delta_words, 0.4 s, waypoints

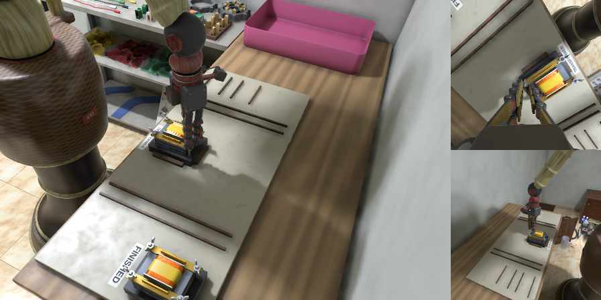R -63 591 609, 1 100 0, -52 1 86, 14. Base. Camera 692, 3 72 69, 100 -4 0

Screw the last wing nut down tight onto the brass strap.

R up 8 ccw 1 open 10 B500500500
